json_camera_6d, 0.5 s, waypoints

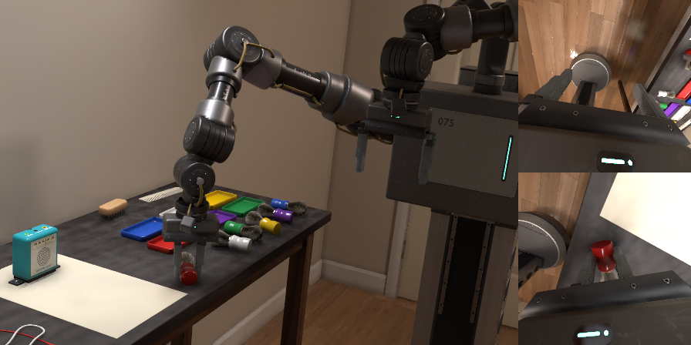R -148 206 1503, -9 96 26, -97 -2 -24, 32. L 245 -2 1342, -9 96 26, -89 -19 42, 110. Camera 622, 9 -96 -26
{"right": {"position": [-0.148, 0.206, 1.503], "rotation": [0.224, 0.270, -0.937, -0.971, -0.022, -0.238], "gripper": 0.032}, "left": {"position": [0.245, -0.002, 1.342], "rotation": [-0.449, 0.192, -0.873, -0.889, -0.191, 0.416], "gripper": 0.110}}

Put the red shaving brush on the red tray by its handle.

{"right": {"position": [-0.146, 0.182, 1.497], "rotation": [0.224, 0.270, -0.936, -0.971, -0.022, -0.239], "gripper": 0.000}, "left": {"position": [0.245, -0.003, 1.341], "rotation": [-0.449, 0.192, -0.873, -0.890, -0.191, 0.415], "gripper": 0.110}}
